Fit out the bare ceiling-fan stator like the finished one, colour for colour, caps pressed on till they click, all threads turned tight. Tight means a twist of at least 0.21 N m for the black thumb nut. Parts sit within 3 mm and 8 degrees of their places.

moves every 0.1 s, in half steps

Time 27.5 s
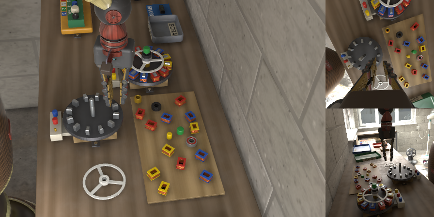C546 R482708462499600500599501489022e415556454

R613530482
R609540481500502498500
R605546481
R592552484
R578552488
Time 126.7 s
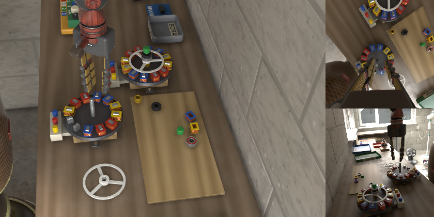C546 R469706471499600500592501462034e406554457

R602524507500532498500
R602528507500532496500
R600534507500532498500
R600538507500530498500
R600538507500530498500
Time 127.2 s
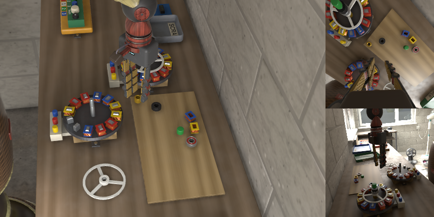C546 R495714473498600500579501438034e427566460

R600538507500530496500
R600538509500532496500
R600538509500530496500
R592534508500526498500
R582526507500522498500
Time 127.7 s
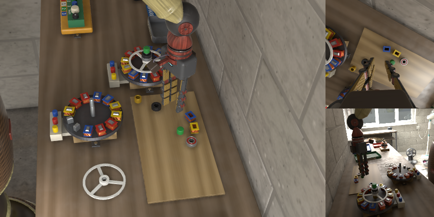C546 R520724475499600500560500420034e445583462

R566516505500514498500
R548508503500508496500
R524502501
R508498501
hold
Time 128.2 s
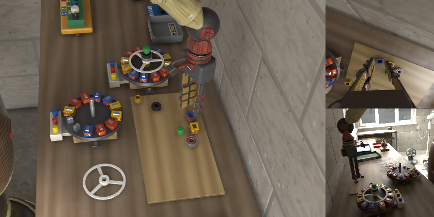C546 R531727476500600500554500416034e451590462

hold
hold
hold
hold
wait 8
R498510500
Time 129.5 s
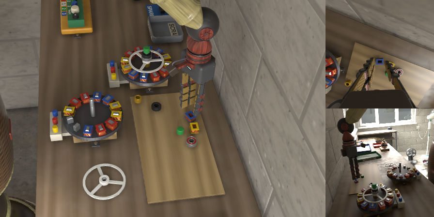C546 R531727476500600500554500416034e451590462

R498524500
R496534500
R498530500500500500488
R498520498
R498510498
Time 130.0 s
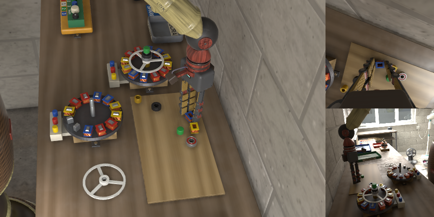C546 R531735476500600500554500416032e454594463

hold
hold
R498498500
hold
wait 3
R498478500
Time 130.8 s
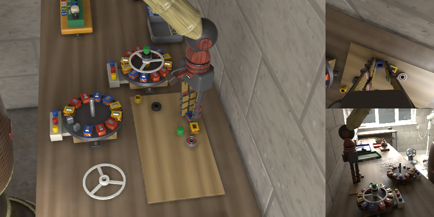C546 R531735476500600500554500416027e454595463

R496456498
R486430495502496500500
R469422491502488500500
R443424484500468500500
R418436477498448500500
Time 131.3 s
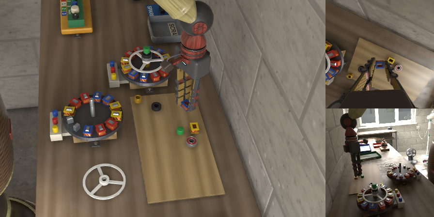C546 R526720475501600500562500422027e446582461

R402446472500434502500
R400450471500430502500
R399454469500430502500
R398456471498430502500
R394460471498428502500
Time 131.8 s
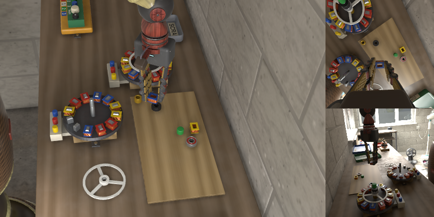C546 R501708468501600500595499470027e426564457

R396464471500428502500
R393472469500428502500
R393476469500430502500
R391484468498430502500
R391496468498428502500
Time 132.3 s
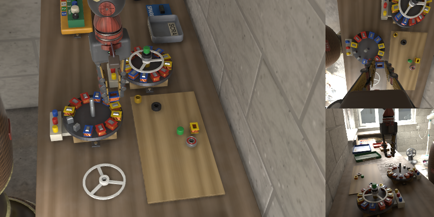C546 R474702461501600500595499531027e406553453

R394514471500428502500
R402532472500430502500
R422554478500438502500
R445566484498450502500
R471562491500468500500
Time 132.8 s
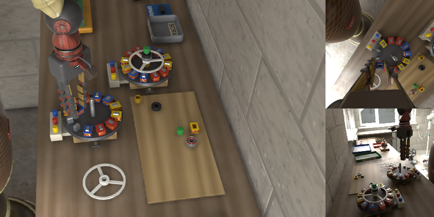C546 R452712455500600500564500577027e400553451

R488546495500482500500
R496524498
R496508498
hold
hold
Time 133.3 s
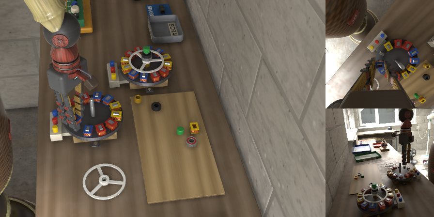C546 R451719455500600500557500582027e404556451

hold
R500498500
hold
hold
hold
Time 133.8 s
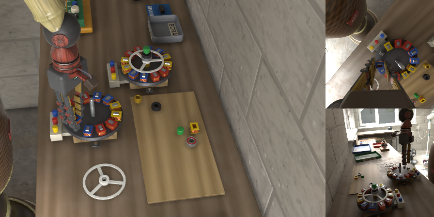C546 R451719455500600500557500582027e404556451

R498502498
R500508500
R500514500
R500514500
R496520498
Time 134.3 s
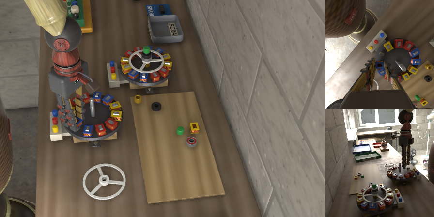C546 R451722455500600500557500582027e407558451

R498522498
R498520498
R500510500500500498510
R498502500500500500506
hold
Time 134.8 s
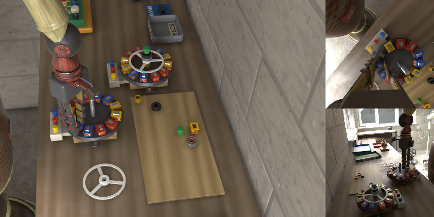C546 R451726455500600500557500582027e410560451

hold
hold
hold
hold
hold
R498478498
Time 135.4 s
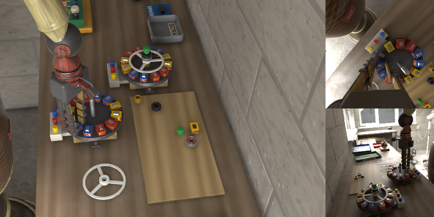C546 R451726455500600500557500582034e411561451

R500454498500504498500
R508428501500520498503
R520416502500540500500
R544422505500560502500
R570436507500574502500
